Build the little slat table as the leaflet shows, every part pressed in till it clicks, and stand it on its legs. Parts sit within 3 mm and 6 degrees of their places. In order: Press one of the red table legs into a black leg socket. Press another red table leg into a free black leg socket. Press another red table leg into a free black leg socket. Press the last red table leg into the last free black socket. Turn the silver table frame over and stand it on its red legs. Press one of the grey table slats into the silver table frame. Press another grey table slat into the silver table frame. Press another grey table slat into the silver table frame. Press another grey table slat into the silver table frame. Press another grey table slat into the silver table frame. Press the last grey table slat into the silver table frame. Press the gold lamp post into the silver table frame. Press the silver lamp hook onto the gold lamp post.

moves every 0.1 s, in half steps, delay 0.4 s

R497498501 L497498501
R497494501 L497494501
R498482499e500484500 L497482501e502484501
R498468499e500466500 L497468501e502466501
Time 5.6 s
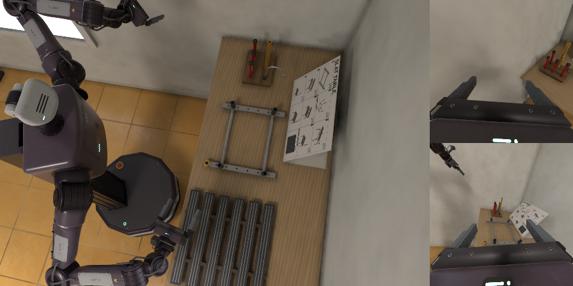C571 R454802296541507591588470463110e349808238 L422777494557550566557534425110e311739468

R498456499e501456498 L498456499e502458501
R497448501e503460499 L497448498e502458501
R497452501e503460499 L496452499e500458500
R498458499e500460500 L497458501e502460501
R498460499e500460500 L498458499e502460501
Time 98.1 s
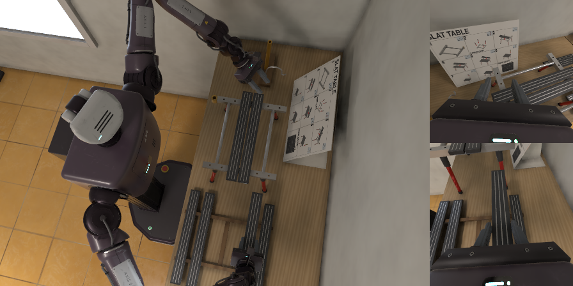C571 R512842270514573567598500479043e433758211 L530805411558570460444500417045e430710456

R512470597
R514480598
R513488600
R510494600
R510496600
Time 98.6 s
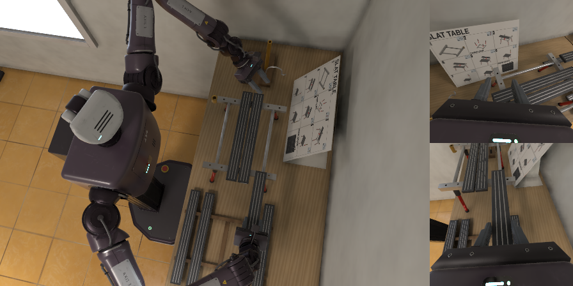C571 R516825290514573567598500480043e440757214 L530805411559570460444500417045e430710456

R511496599
R511498599
R511500599
R511502599
R513504600
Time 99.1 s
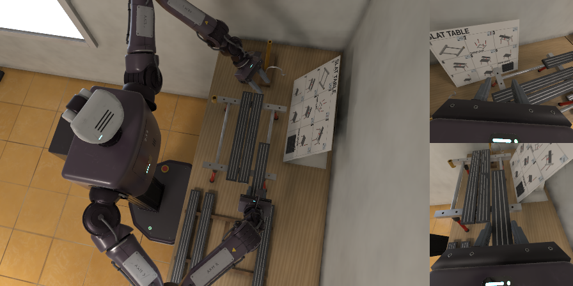C571 R520823319514573567598500480043e454761226 L530805411558570460444500417045e430710456

R514504598
R514504598
R513506593
R510506583
R506510559
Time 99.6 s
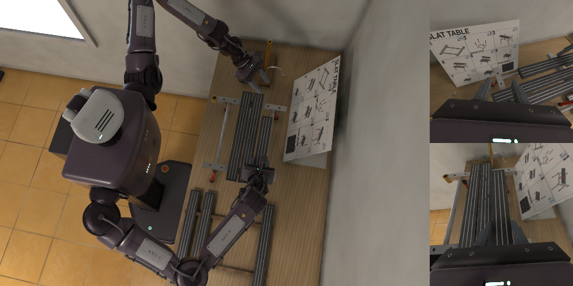C571 R524824347513573567598501480043e468764246 L530805411558570460444500417045e430710456

R504514534
R501508513
R497500501
hold
hold
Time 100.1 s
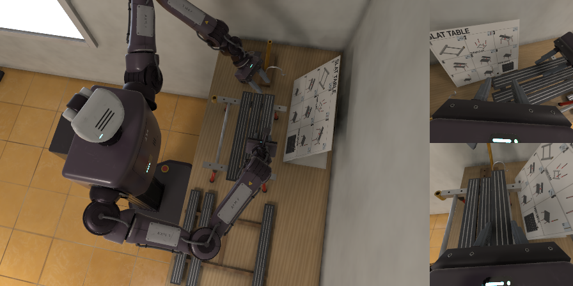C571 R528827370514573567598500480043e473765264 L530805411558570460444500417045e430710456

R497508498
R499518497
R499518497
R498512496
R497506498
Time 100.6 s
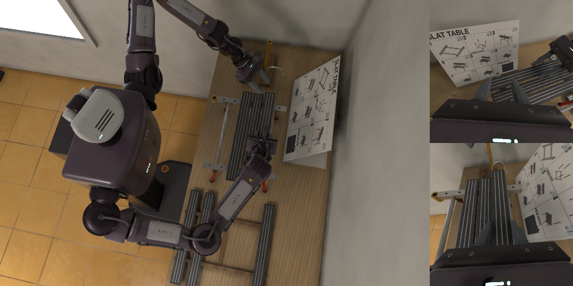C571 R528828370514573567598500480043e473766265 L530805411559570460444500417045e430710456

R497502501
hold
R497498498500500500514
R498498496500500500508
hold
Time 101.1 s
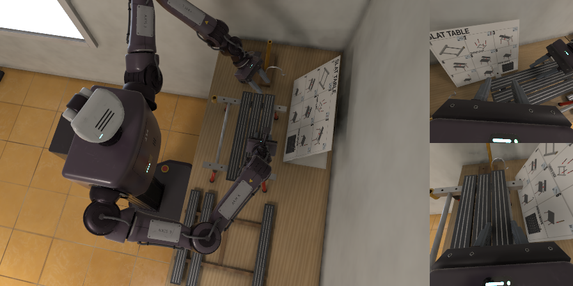C571 R529832370514573567598500480043e473767266 L530805411558570460444500417045e430710456

hold
hold
hold
R496496499
R496492499
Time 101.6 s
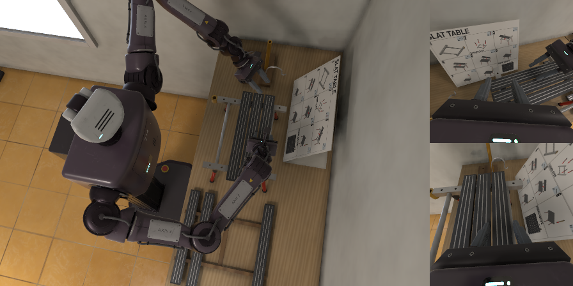C571 R529832370514573567598500480051e473767266 L530805411559570460444500417045e430710456

R497490498
R498492496
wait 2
R498498499500500500473
hold
R496498499
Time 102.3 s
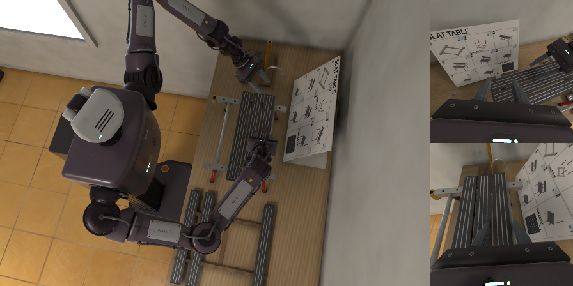C571 R529831370514573567598500480051e473766265 L530805411559570460444500417045e430710456

hold
hold
hold
hold
R497504498
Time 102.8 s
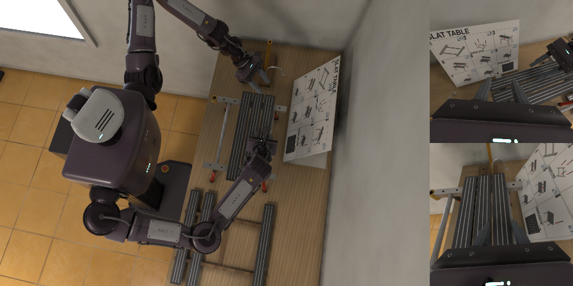C571 R529831371514573567598500480040e473766265 L530805411558570460444500417045e430710456

R497510498
R497512498
R497510498
hold
R497506498500500500500
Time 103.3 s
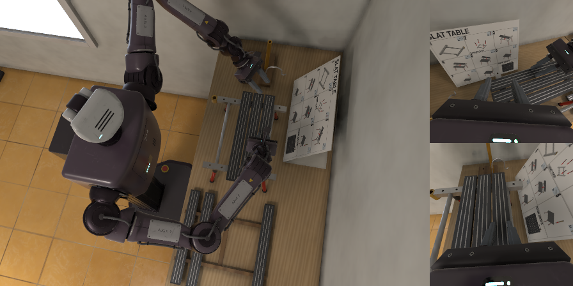C571 R529832370514573567598500480024e473767266 L530805411558570460444500417045e430710456

hold
hold
R495486497
R491464492500500500509
R477448473
R461450447501500498520
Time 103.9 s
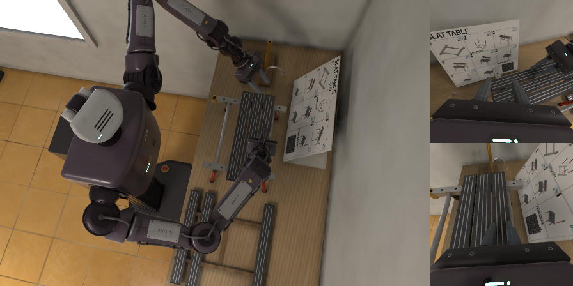C571 R529833370514572567598500480024e473767266 L530805411559570460444500417045e430710456

R449460428
R443474419503500499513
R443490416
R443500416503498499503
R444510417503498499500
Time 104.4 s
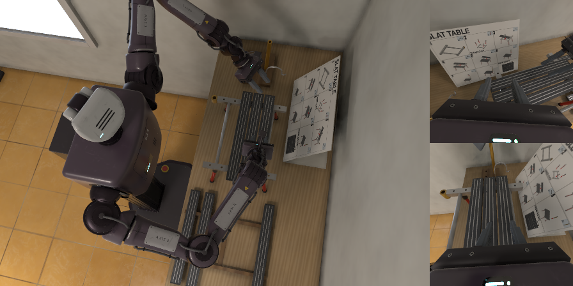C571 R521822360515572568598499479044e470764251 L530805411558570460444500417045e430710456

R443518416
R443522416502500501500
R443526419
R443530419
R446532419503498499505
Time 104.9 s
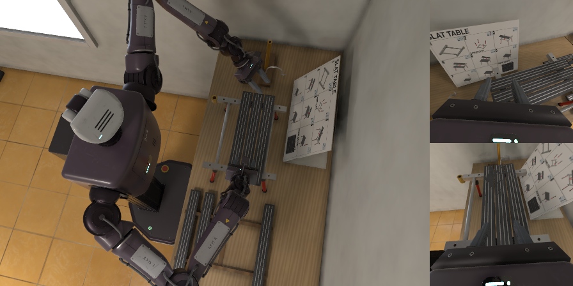C571 R508822339515571569598499480054e457765231 L530805411558570460444500417045e430710456

R448536420
R447538421
R447538421
R447540424502500501497
R449544425
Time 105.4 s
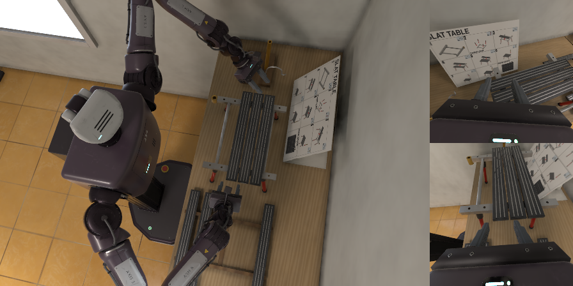C571 R491832315515569570598499480054e432764212 L530805411559570460444500417045e430710456

R449546425503500499500
R449550425
R449554428
R452556432
R452558435503500499500
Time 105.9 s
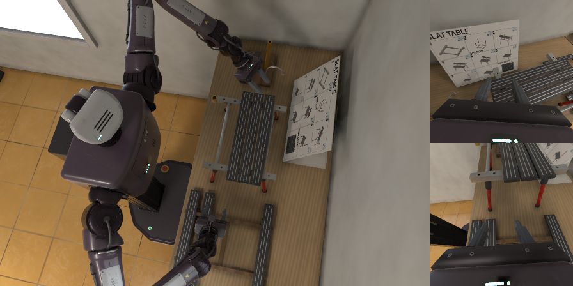C571 R479842296515569571598500480059e416760206 L530805411558570460444500417045e430710456

R456558440
R461554447
R473546465
R485538483
R493520496
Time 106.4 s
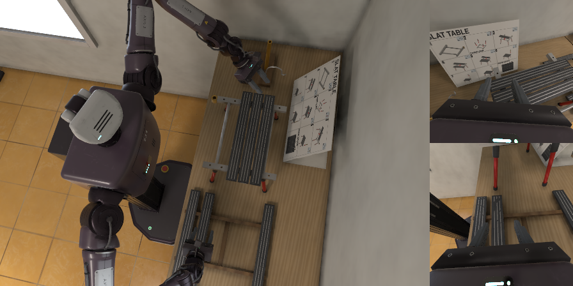C571 R464859275515567573598500480056e404757204 L530805411559570460444500417045e430710456

hold
R498500499
hold
R499502502
R501516513e519510503
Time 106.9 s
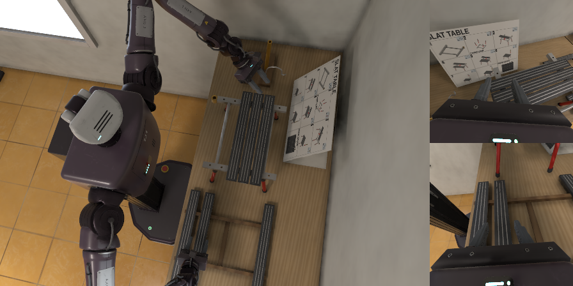C571 R460867270515567573598500480056e404759205 L530805411558570460444500417045e430710456

R503530521
R505534518
R501534510502502501460
R501520503500502500460
R498506499500500500460
hold
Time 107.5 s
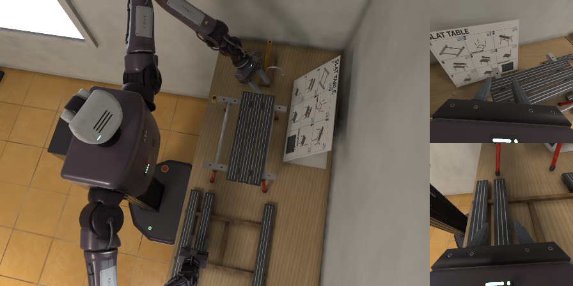C571 R461872272515567573598500480056e408763206 L530805411559570460444500417045e430710456

hold
R499500502500500500460
R499500502500500500490
R497500501498500499490
R498500499498500499490
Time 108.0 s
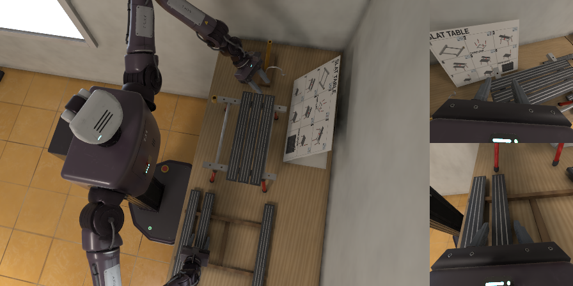C571 R461876273515567573598500480044e410765207 L530805411559570460444500417045e430710456

R498500499500500500500
hold
hold
hold
hold
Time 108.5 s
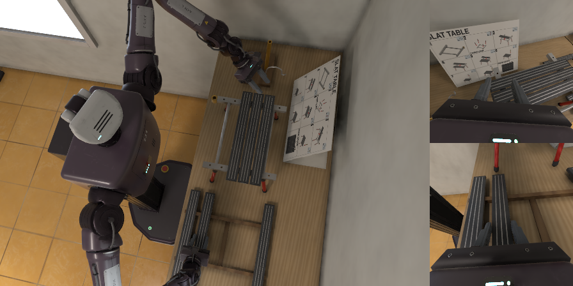C571 R461876273515567573598500479043e410765207 L530805411559570460444500417045e430710456

R497478501
R499452502
R504428508
R509412516
R513404521
R515402524
R518402527
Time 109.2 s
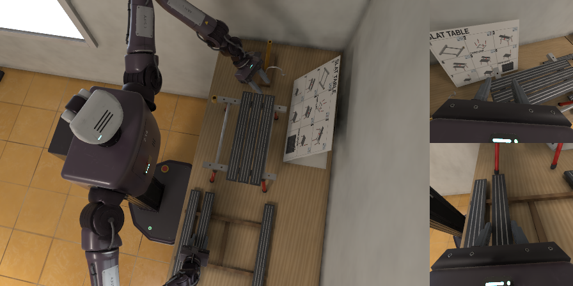C571 R461871273515567572598500479043e407762206 L530805411558570460444500417045e430710456

R519404529
R521410540
R524418554
R527434571
R528452584
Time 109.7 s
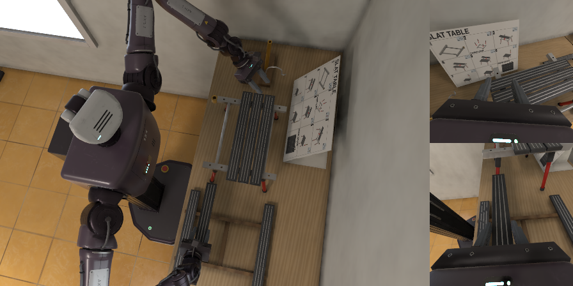C571 R466842280515567572598500479043e399750203 L530805411559570460444500417045e430710456

R530468592
R531482595e585532513
R527494597
R526500599
R524502598
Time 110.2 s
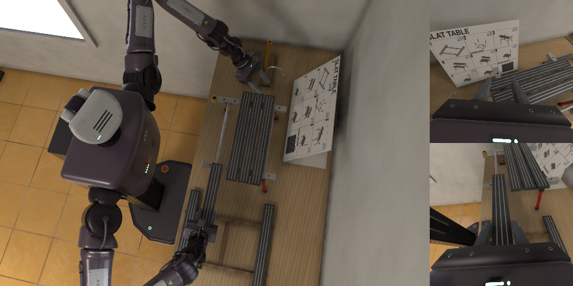C571 R473825296515567572598500480043e405752203 L530805411559570460444500417045e430710456

R524502598
R521504598
R520504597
R520504597
R520502597
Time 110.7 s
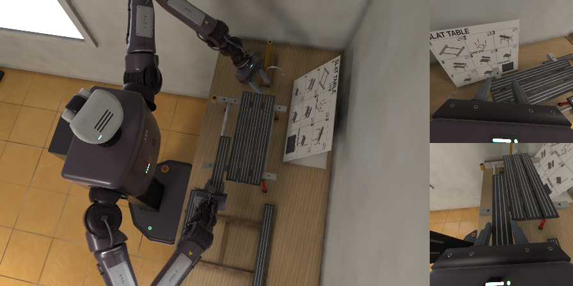C571 R482824326515567573598500480043e435765214 L530805411558570460444500417045e430710456

R517502598e567518580
R517502598
R516500592
R512502583
R509508559
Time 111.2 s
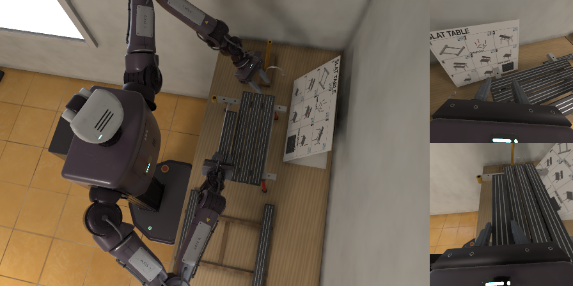C571 R488825351515567573598500480043e452773230 L530805411558570460444500417045e430710456

R506512535
R501508513
hold
hold
hold
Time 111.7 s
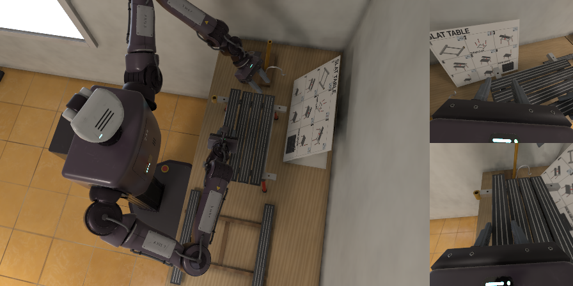C571 R493827376515567572598500480043e465776253 L530805411558570460444499417045e430710456

R499510497
R499520494
R498518496
R498512496
R498506499
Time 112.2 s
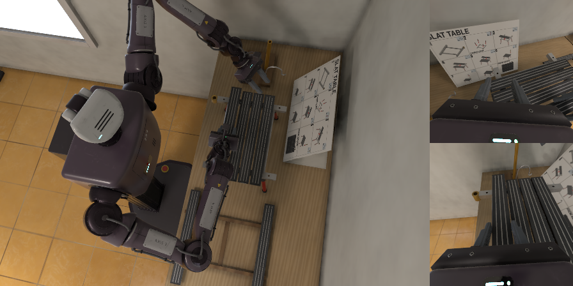C571 R493828377515567573598500479043e465777253 L530805411559570460444500417045e430710456

R497502501
hold
R498498499500500500514
R497498498500500500508
hold
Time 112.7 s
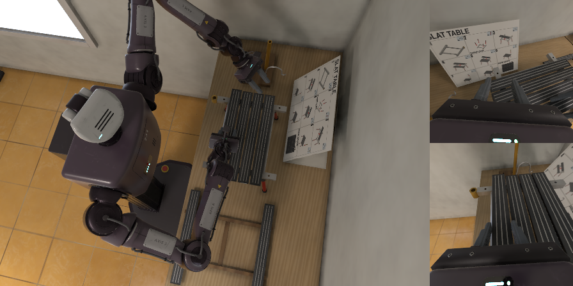C571 R493832377515567573598500480043e464778253 L530805411558570460444500417045e430710456

hold
hold
hold
R498498499
R498494499
R498488499500500500473
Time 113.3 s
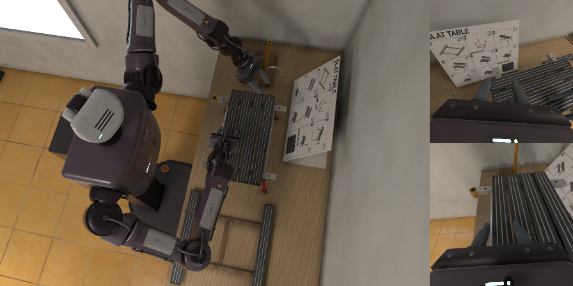C571 R493832377515567573598500480052e464778253 L530805411558570460444500417045e430710456

hold
R497496498
hold
R497500498
R497506498
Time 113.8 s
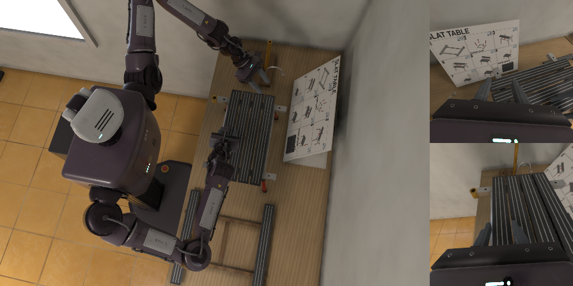C571 R493831377515567573598500479030e465778253 L530805411558570460444500417045e430710456

R497512498
R498512499
R498508499
R498508496500500500500
R498508496
